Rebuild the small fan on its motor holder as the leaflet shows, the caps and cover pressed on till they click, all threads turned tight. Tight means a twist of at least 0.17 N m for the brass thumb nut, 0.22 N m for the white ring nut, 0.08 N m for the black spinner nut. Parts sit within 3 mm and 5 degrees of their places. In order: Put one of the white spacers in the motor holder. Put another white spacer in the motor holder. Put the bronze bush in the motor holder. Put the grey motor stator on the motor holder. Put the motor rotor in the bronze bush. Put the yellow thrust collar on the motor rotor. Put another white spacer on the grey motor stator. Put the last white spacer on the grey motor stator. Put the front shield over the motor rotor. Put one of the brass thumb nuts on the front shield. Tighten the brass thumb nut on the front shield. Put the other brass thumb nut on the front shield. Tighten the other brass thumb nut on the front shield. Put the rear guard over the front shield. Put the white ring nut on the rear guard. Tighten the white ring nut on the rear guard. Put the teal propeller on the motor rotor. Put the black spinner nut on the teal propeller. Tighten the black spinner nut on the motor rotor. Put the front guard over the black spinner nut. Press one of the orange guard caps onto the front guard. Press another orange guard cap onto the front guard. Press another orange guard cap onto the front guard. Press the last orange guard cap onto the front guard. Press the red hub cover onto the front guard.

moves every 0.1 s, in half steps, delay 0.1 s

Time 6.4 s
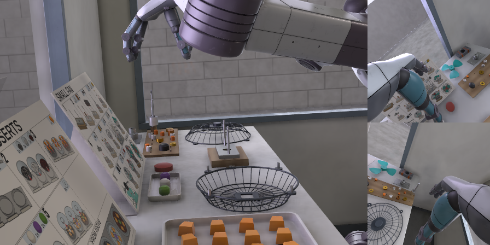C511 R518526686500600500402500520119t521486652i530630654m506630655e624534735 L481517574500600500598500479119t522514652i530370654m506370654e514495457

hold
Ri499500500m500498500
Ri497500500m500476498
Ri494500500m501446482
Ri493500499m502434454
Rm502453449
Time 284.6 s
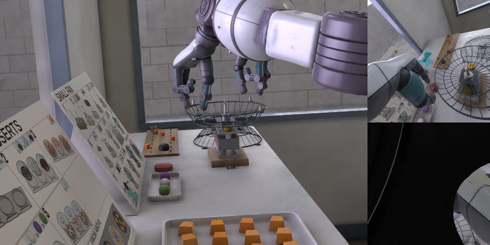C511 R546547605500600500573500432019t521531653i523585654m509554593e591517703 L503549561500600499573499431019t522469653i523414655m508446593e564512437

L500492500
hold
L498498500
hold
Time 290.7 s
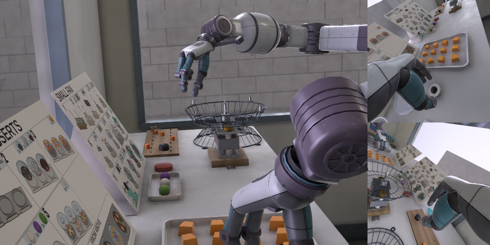C511 R501548628479594474441466427019t521531653i523585654m509554593e622520722 L524583401500600500561500420052t521479653i533406655m509405654e647519386

L505528505
L505536505
L502530502
L500518500
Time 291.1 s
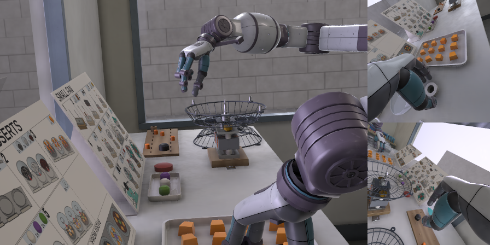C511 R501548628479594474441466427019t521531653i523585654m509554593e622520722 L525589402501600500561500420052t521479653i533406655m509405654e647519386

hold
hold
hold
Lt500496500i500504500m500503500
Lt500495500i500505500m500505500
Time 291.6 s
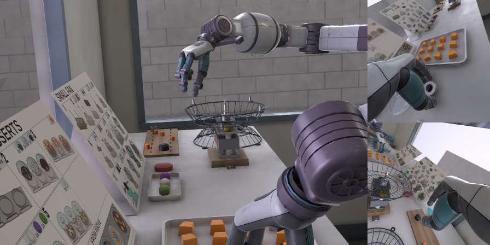C511 R501548628479594474441466427019t521531653i523585654m509554593e622520722 L525589402500600500561500420051t521478653i533407655m509406654e647519386

Lt500495500i500505500
Lt500495500i500505500m500505500
Lt500496500i500505500m500505500
Lt500495500i500505500m500505500
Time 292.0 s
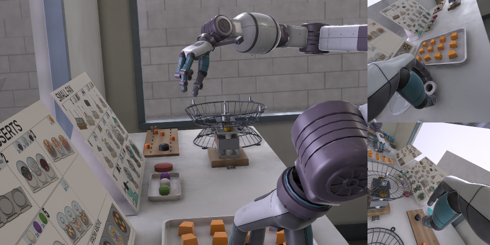C511 R501548628479594474441466427019t521531653i523585654m509554593e622520722 L525589402500600500561500420039t521472654i533414655m509413654e647519386

Lt500500499i500501500m500505500
Lt500499500i500502500m500501500
Lt501491498i500505499m500503499
Lt501482497i499508498m500505498
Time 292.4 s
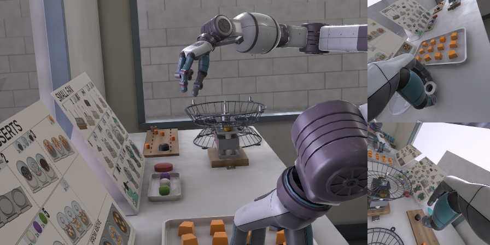C511 R501548628479594474441466427019t521531653i523585654m509554593e622520722 L525589402500600500561500420037t521472653i534415655m509415654e647519386

hold
Lt501483497i499509498m500507498
L500494500
L500480500t502484496
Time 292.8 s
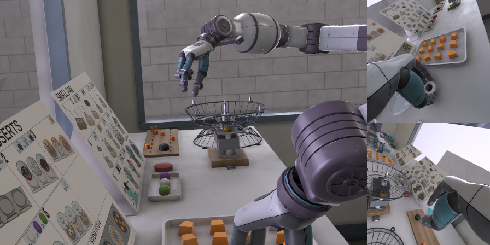C511 R501548628479594474441466427019t521531653i523585654m509554593e622520722 L525589402500600500561500420034t521470653i534415655m509415654e647519386

L500464500t502483496m499508497
L500454502i498510498
L500460502
L500478502t502482496
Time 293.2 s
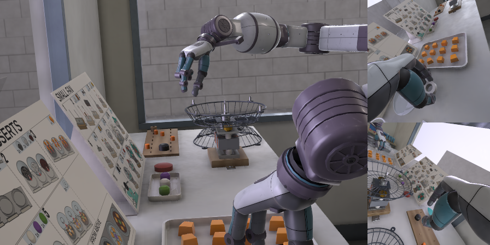C511 R501547628479594474441466427019t521531653i523585654m509554593e622520722 L525581402500600500561500421034t521470653i534415655m509415654e648518386

Lm500508497
L500502500t502481495i499511497
Lm500509497
L500498502t502480495
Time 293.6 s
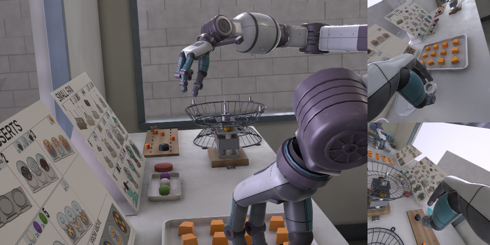C511 R501548628479594474441466427019t521531653i523585654m509554593e622520722 L525581402500600500561500420034t521470653i534416655m509415654e648518386

L499484520500498500500
L499470543500496500500t503479495
L500466573500492500500i498511497
L503470597500488500500t503478495m499510497
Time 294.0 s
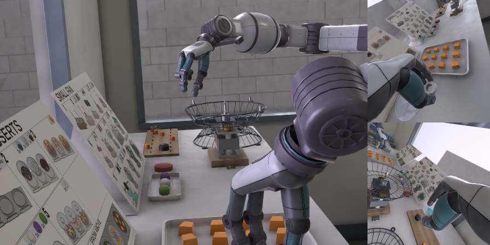C511 R501548628479594474441466427019t521531653i523585654m509554593e622520722 L525577408500600500562500422034t521470653i534416655m509415654e649518386

L501474613500488500500
L502476615500488500500
L502476615502488500500
L501476613502488502500
